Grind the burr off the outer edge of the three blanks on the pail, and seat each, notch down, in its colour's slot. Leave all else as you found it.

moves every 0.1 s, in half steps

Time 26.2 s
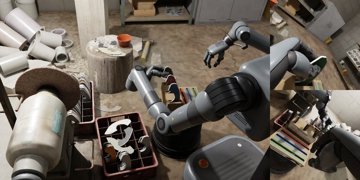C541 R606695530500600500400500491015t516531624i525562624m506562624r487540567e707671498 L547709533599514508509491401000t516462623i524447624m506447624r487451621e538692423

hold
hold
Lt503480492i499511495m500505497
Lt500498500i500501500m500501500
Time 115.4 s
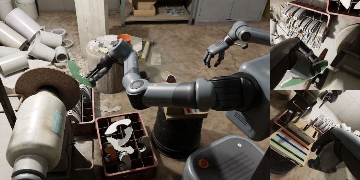C541 R606695530499600500400499490021t517528624i525565625m506566625r487540566e713653504 L450697497431539439523432431000t517463623i524448625m506446624r487452621e507656425

L500500500500498500500
L500500500498496501500
hold
L499500498
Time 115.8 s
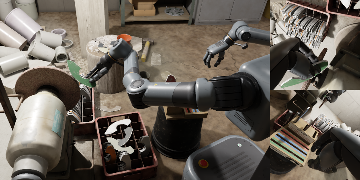C541 R606695530499600500400499490021t517528624i525565625m506566625r487540566e713653504 L450697497432538437524431432000t517463623i524448625m506446624r487452621e508656426

hold
hold
hold
hold
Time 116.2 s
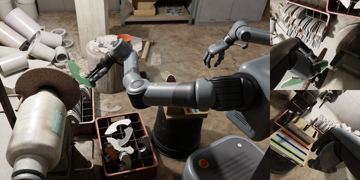C541 R606695530499600500400499490021t517528624i525565625m506566625r487540566e713653504 L450698497432538438524431432000t517463623i524448625m506446624r487452621e508656425

hold
hold
hold
hold
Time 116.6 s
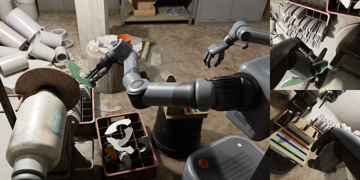C541 R606695530499600500400499490021t517528624i525565625m506566625r487540566e713653504 L450698497432538438524431432000t517463623i524448625m506446624r487452621e508656425

hold
hold
L502500499500500503500
L504498502499500506500
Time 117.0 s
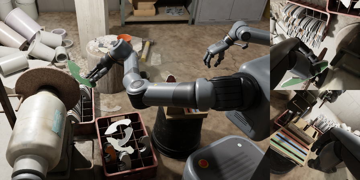C541 R606695530499600500400499490021t517528624i525565625m506566625r487540566e713653504 L450698497431537438525431432000t517463623i524448625m506446624r487452621e508656425

L505498503497500510500
L501498507496504514500
L493500508492508516500
L486502508492512519500
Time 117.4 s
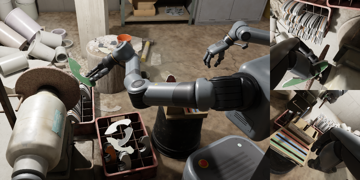C541 R606695530499600500400499490021t517528624i525565625m506566625r487540566e713653504 L449697498426527439530431433000t517463623i524448625m506446624r487452621e508657426

L485504507493514523500
L483508501491516525500
L482510496492518522500
L483508495492516519500
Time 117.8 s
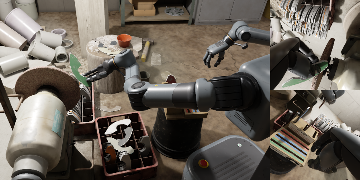C541 R606695530499600500400499490021t517528624i525565625m506566625r487540566e713653504 L445698499416511447533433433000t517463623i524448625m506446624r487452621e508658425

L488508497494512515500
L490504497
L493502498500500500500t507468484m500510495
L496500498502496499500
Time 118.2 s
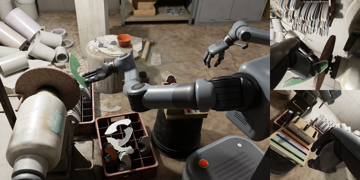C541 R606695530499600500400499490021t517528624i525565625m506566625r487540566e713653504 L443699498414506450534433434000t517463623i524448625m506446624r487452621e508658423

L497500500502496499500
hold
hold
hold
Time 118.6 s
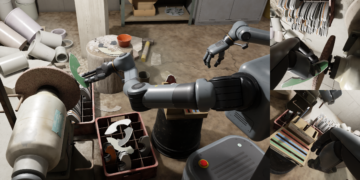C541 R606695530499600500400499490021t517528624i525565625m506566625r487540566e713653504 L443699498414507449534433434000t517463623i524448625m506446624r487452621e508658424

hold
hold
hold
hold
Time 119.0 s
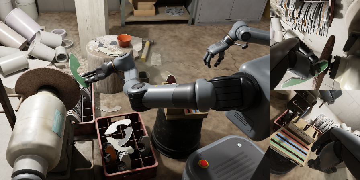C541 R606695530499600500400499490021t517528624i525565625m506566625r487540566e713653504 L443699498414507449534433434000t517463623i524448625m506446624r487452621e508658424

hold
hold
L500500500502500499500
L500498500502502496500
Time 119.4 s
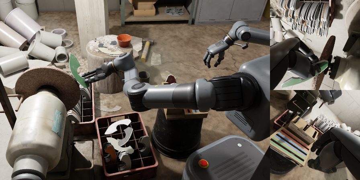C541 R606695530499600500400499490021t517528624i525565625m506566625r487540566e713653504 L443699499414508449534434433000t517462623i524448625m506446624r487452621e508658424

hold
L497498500
hold
hold
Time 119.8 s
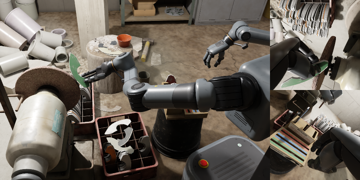C541 R606695530499600500400499490021t517528624i525565625m506566625r487540566e713653504 L443699499414509450533433433000t517462623i524448625m506446624r487452621e508658423

hold
hold
hold
hold
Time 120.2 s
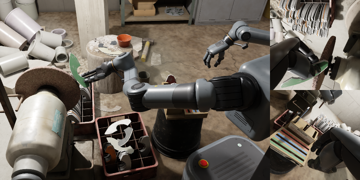C541 R606695530499600500400499490021t517528624i525565625m506566625r487540566e713653504 L443699499414509449533433433000t517462623i524448625m506446624r487452621e508658423

hold
hold
hold
hold
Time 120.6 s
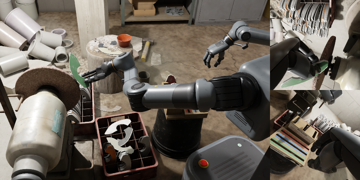C541 R606695530499600500400499490021t517528624i525565625m506566625r487540566e713653504 L443699499414509449533433433000t517462623i524448625m506446624r487452621e508658423

hold
L500500500502498499500
L500500500
hold
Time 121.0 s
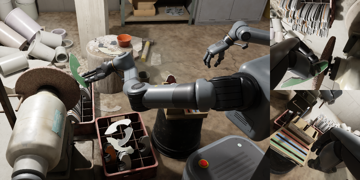C541 R606695530499600500400499490021t517528624i525565625m506566625r487540566e713653504 L443699499415509449533433433000t517462623i524448625m506446624r487452621e508658424

hold
hold
hold
hold
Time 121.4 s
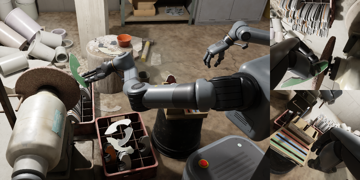C541 R606695530499600500400499490021t517528624i525565625m506566625r487540566e713653504 L443699499415509449533434433000t517462623i524448625m506446624r487452621e508658424

hold
hold
hold
hold
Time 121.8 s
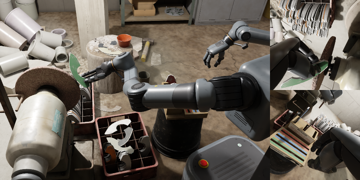C541 R606695530499600500400499490021t517528624i525565625m506566625r487540566e713653504 L443699499415509449533434433000t517462623i524448625m506446624r487452621e508658424

hold
L499500498500502500500
L499500498500502497500
hold
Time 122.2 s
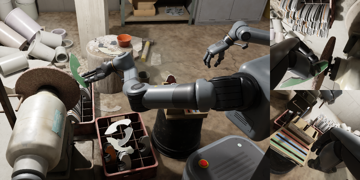C541 R606695530499600500400499490021t517528624i525565625m506566625r487540566e713653504 L443699499414510450531433433000t517462623i524448625m506446624r487452621e507658423

hold
hold
L497498500
hold
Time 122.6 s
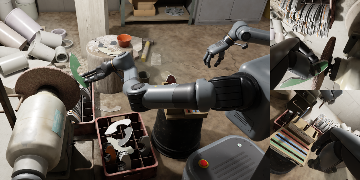C541 R606695530499600500400499490021t517528624i525565625m506566625r487540566e713653504 L443699499414510450531433433000t517462623i524448625m506446624r487452621e507658423

hold
hold
hold
hold
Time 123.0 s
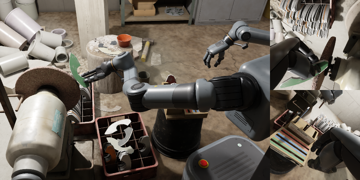C541 R606695530499600500400499490021t517528624i525565625m506566625r487540566e713653504 L443699499414510450531433433000t517462623i524448625m506446624r487452621e507658423

hold
hold
hold
hold
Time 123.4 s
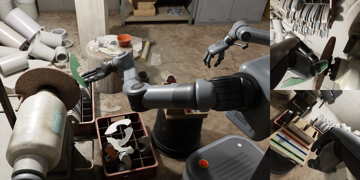C541 R606695530499600500400499490021t517528624i525565625m506566625r487540566e713653504 L443699499414510450531433433000t517462623i524448625m506446624r487452621e507658423

L503498500498502501500
L507496502498506504500
L500492510497508510500
L494492518496508514500
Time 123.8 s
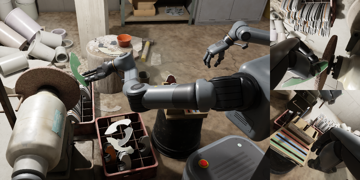C541 R606695530499600500400499490021t517528624i525565625m506566625r487540566e713653504 L443698500412505453532434432000t517462623i524448625m506445624r487452621e507658422

L488496514494512518500
L485500507491516520500
L484502500492516519500
L488502501494514515500
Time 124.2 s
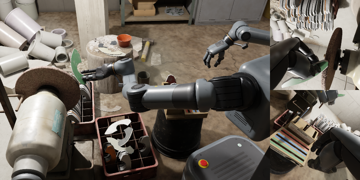C541 R606695530499600500400499490021t517528624i525565625m506566625r487540566e713653504 L440697502408491463534434433000t517462623i524448625m506445624r487452621e507658423

L492504499
L493504498
hold
L499500498
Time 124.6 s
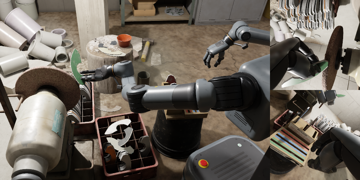C541 R606695530499600500400499490021t517528624i525565625m506566625r487540566e713653504 L439698502407489465534434433000t517462623i524448625m506445624r487452621e507659422

hold
hold
hold
hold
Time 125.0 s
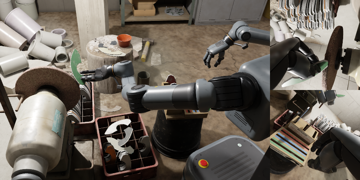C541 R606695530499600500400499490021t517528624i525565625m506566625r487540566e713653504 L439698502407489465534434433000t517462623i524448625m506445624r487452621e507659422

hold
hold
hold
Lt507468483i498521489
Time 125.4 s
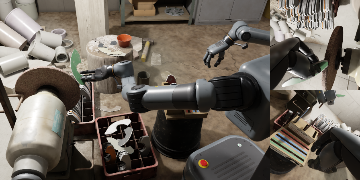C541 R606695530499600500400499490021t517528624i525565625m506566625r487540566e713653504 L439698502407489465534434433000t517462623i524448625m506445624r487452621e507659422

hold
hold
hold
L497498500
